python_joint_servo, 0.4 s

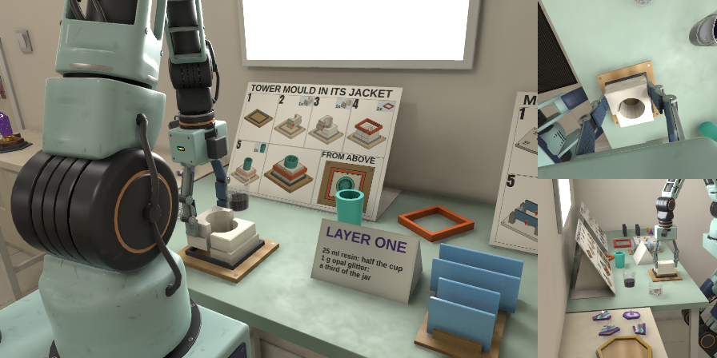R joints -7 20 24 124 -13 38 -49, 372 187 874, 0 1 -100, 100 -2 0, 79. Torso joints 305. Base. Camera -181 -325 1230, 78 51 -36, 53 -85 -6
arm.servo_j([-0.122, 0.353, 0.424, 2.157, -0.221, 0.670, -0.855])
arm.gripper.move(0.079)
torso.move(0.305)
base.move(0.000, 0.000, 0.000)

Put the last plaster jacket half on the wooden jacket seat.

arm.servo_j([-0.129, 0.378, 0.405, 2.183, -0.251, 0.615, -0.839])
arm.gripper.move(0.068)
